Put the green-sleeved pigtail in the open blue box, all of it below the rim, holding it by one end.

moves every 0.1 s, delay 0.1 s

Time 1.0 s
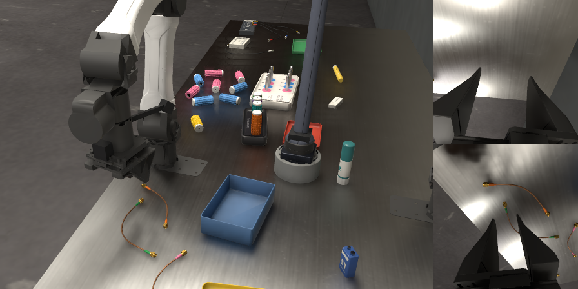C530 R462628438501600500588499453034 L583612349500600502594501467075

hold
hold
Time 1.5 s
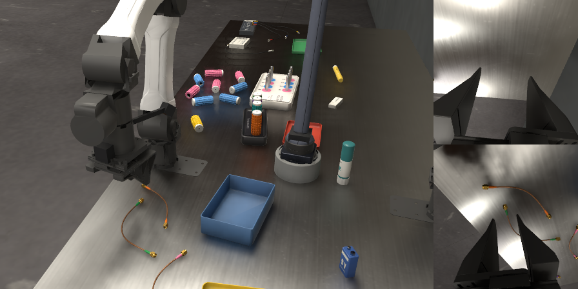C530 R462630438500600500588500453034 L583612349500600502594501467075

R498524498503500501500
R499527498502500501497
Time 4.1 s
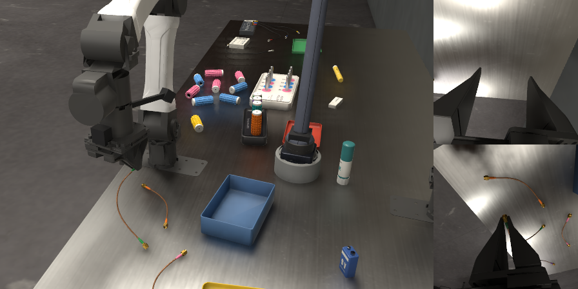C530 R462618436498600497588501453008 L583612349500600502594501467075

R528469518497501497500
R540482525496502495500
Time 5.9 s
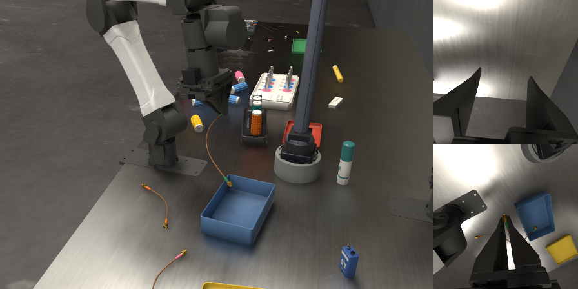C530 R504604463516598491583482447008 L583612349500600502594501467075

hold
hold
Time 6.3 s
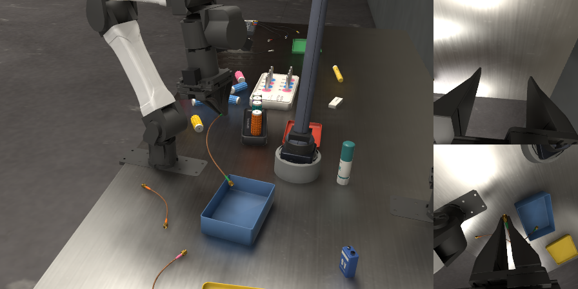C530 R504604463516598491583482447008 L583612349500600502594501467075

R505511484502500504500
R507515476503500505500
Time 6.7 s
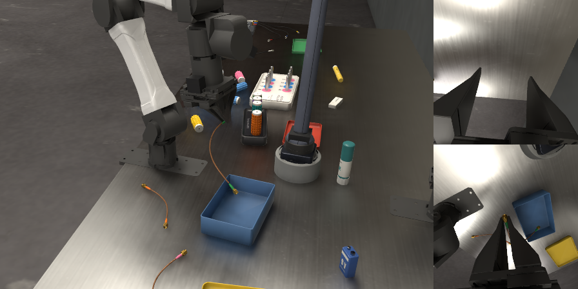C530 R506608458512599494584487447008 L583612349500600502594501467075

R509518470505499506500
R509520472503499504500
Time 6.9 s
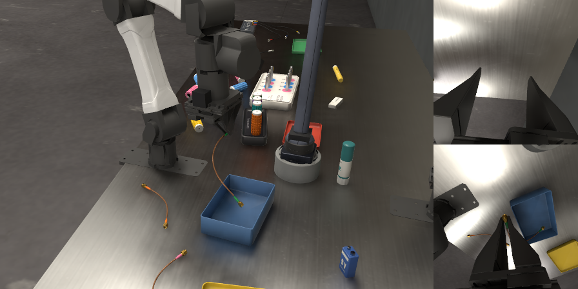C530 R507611454508600497584492446008 L583612349500600502594501467075

R508523476502500503500
R507525480
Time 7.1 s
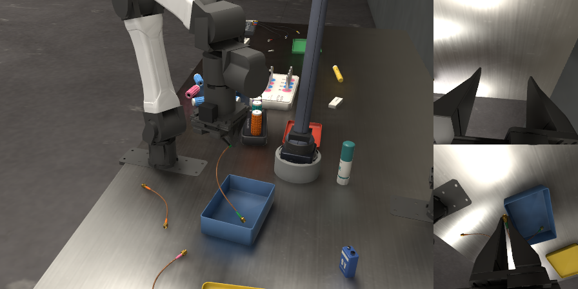C530 R509616447504600501585498447008 L583612349500600502594501467075

R506528482
R504531486
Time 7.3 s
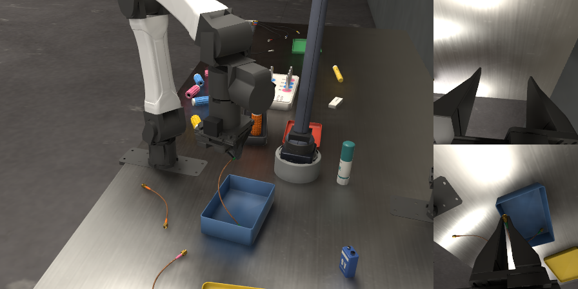C530 R511620443503600502585499447008 L583612349500600502595501467075

R503532489
R501532494
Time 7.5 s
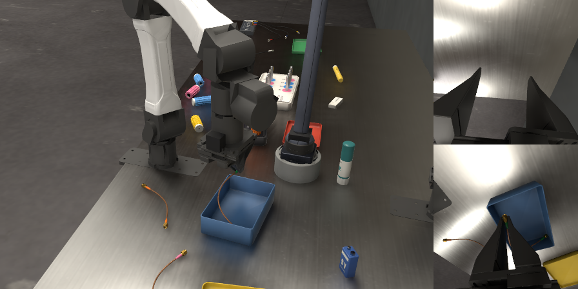C530 R512626440503600502585499447008 L583612349500600502594501467075

R500530497
R499525498
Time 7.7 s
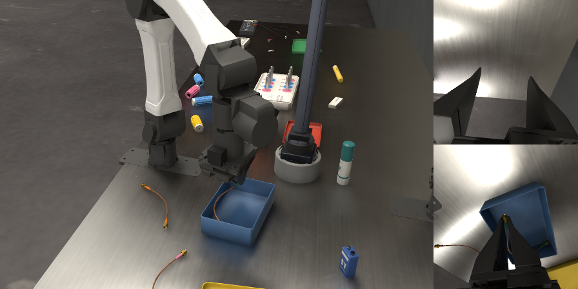C530 R513632439503600502585499447008 L583612349500600502594501467075

R499519498
R499511498
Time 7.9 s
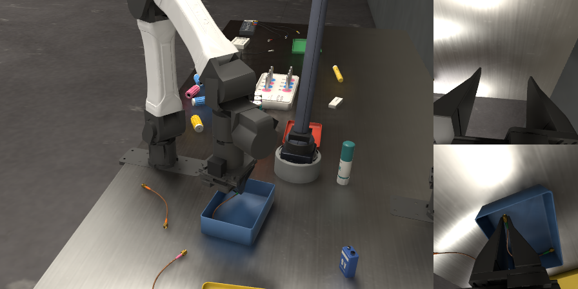C530 R513636439502600502585499447008 L583612349500600502594501467075

hold
hold
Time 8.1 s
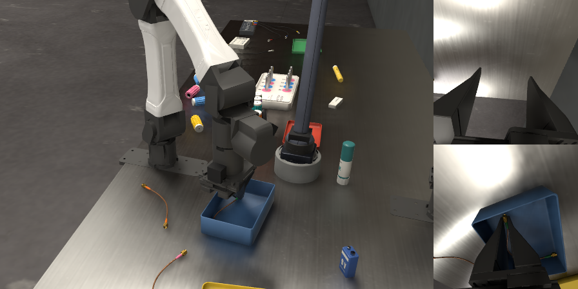C530 R512639439502600502585499447008 L583612349500600502594501467075

R500502499
R500502499500500501510
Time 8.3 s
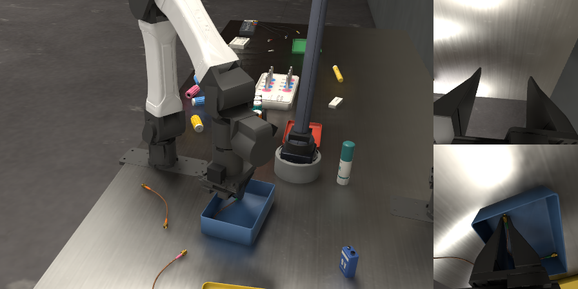C530 R513639439503600502585499447008 L583612349500600502594501467075

R499502498500500501509
hold
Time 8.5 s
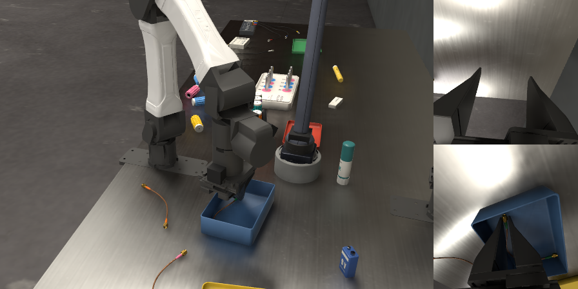C530 R512640439502600503585500447017 L583612349500600502594501467075

hold
R500499498
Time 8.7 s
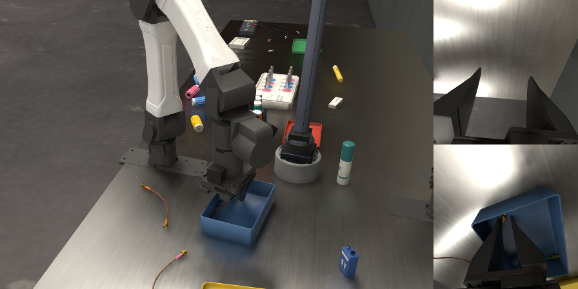C530 R512640439502600503585500447017 L583612349500600502594501467075

R500493498
R500484497
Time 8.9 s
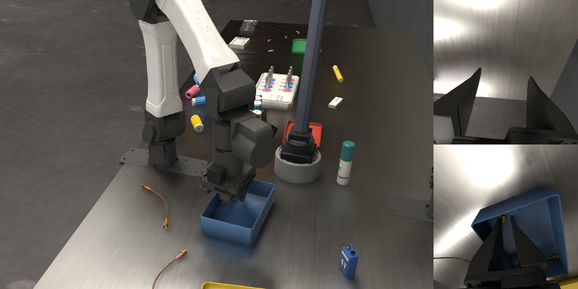C530 R512640439502600503585500447017 L583612349500600502594501467075

R500473497
R500464498498500500506
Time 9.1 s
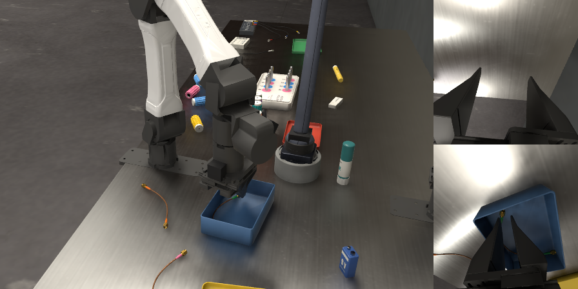C530 R512636439502600503585500447017 L583612349500600502594501467075

R499458498
R500455499499500500522
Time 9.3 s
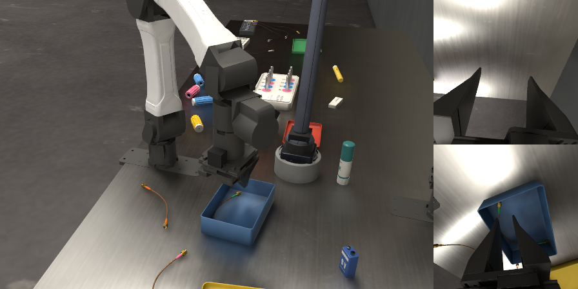C530 R512631438502600502585500447022 L583612349500600502594501467075

R500457501
R499461501500500500509
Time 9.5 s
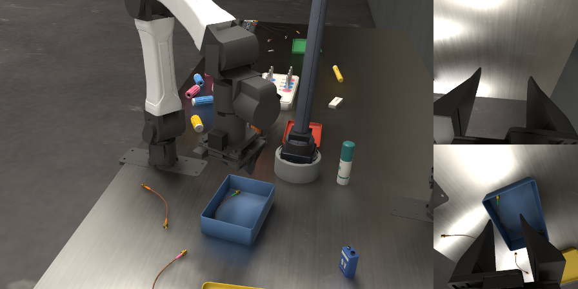C530 R513620438502600502585499447044 L583612349500600502594501467075

R499470501
R500479501
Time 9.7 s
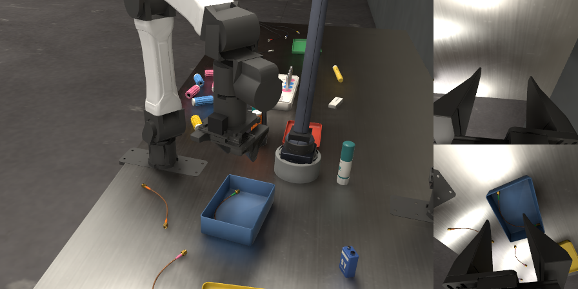C530 R512614438502600502585499447053 L583612349500600502594501467075

R500488501
hold
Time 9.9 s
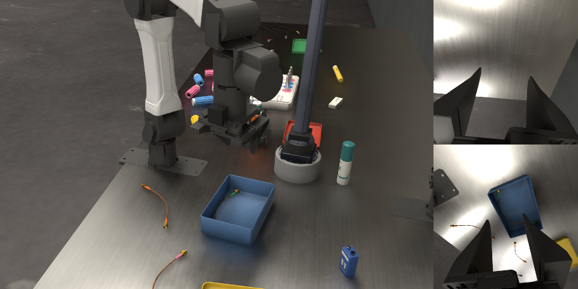C530 R512610438502600503585500447053 L583612349500600502594501467075

hold
hold
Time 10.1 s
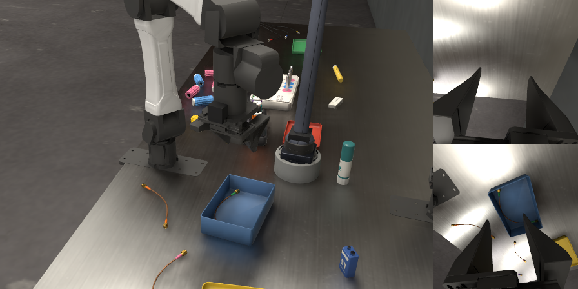C530 R512609438502600502585500447053 L583612349500600502594501467075

hold
hold
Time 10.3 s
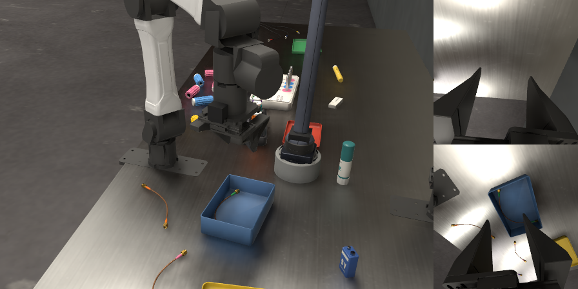C530 R512609438502600502585499447053 L583612349500600502594501467075

hold
hold
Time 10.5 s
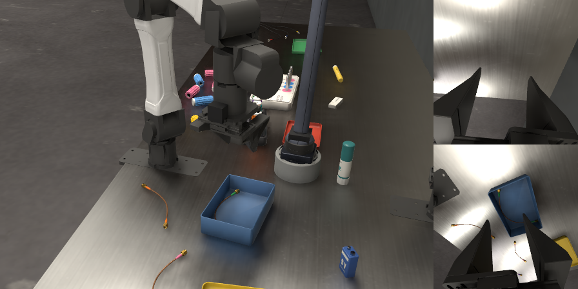C530 R512609438502600502585499447053 L583612349500600502594501467075

hold
hold
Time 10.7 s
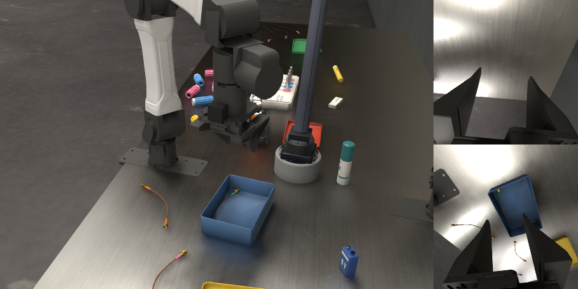C530 R512609438502600502585499447053 L583612349500600502594501467075

done
